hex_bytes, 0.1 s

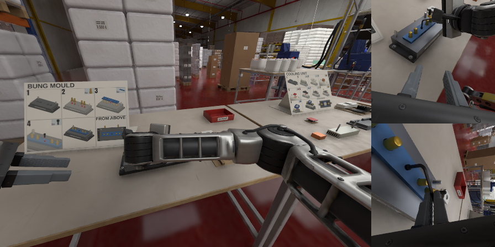R -61 277 410, 17 49 86, 9 -87 48, 4. L -267 220 218, 64 56 53, 64 0 -77, 39. Base. Head -5 27. Camera 1220, 0 45 89, 100 0 0

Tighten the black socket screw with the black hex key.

8067F97F57FF7DD819FFF7FE7FE7FD800800800A61800800800800800
